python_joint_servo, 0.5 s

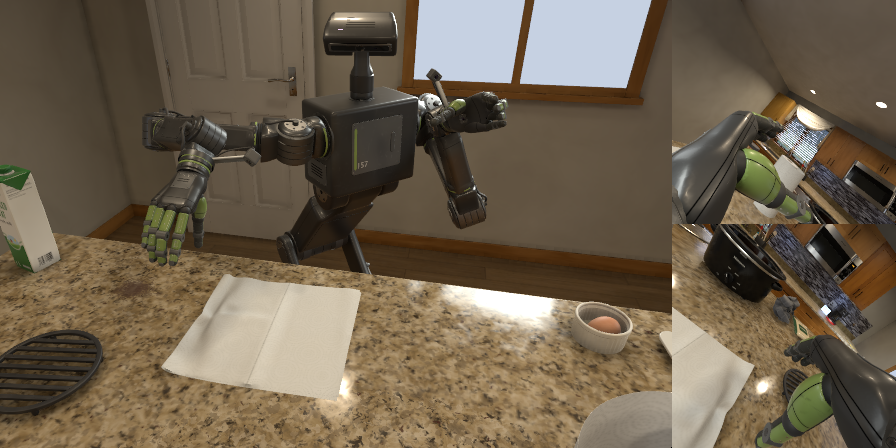R joints 74 117 -58 122 62 -67 51, 331 -589 1108, 20 -25 -95, 74 -59 31, 96, tips 15 -13 123, 21 105 124, 4 107 125, -12 107 122, -28 105 102. L joints 49 -7 -35 128 -12 -68 97, 456 -68 1303, 51 -85 9, -76 -50 -42, 96, tips 15 12 123, 21 -106 124, 4 -106 125, -13 -107 122, -28 -104 102. Torso joints 396. Camera 1075 -725 1551, -75 45 -49, 52 85 -1
right.servo_j([1.296, 2.041, -1.007, 2.124, 1.078, -1.165, 0.893])
right.gripper.move(0.096)
right.move_thumb(0.015, -0.013, 0.123)
right.move_index(0.021, 0.105, 0.124)
right.move_middle(0.004, 0.107, 0.125)
right.move_ring(-0.012, 0.107, 0.122)
right.move_little(-0.028, 0.105, 0.102)
left.servo_j([0.852, -0.120, -0.609, 2.233, -0.217, -1.179, 1.688])
left.gripper.move(0.096)
left.move_thumb(0.015, 0.012, 0.123)
left.move_index(0.021, -0.106, 0.124)
left.move_middle(0.004, -0.106, 0.125)
left.move_ring(-0.013, -0.107, 0.122)
left.move_little(-0.028, -0.104, 0.102)
torso.move(0.396)

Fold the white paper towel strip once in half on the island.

finish()
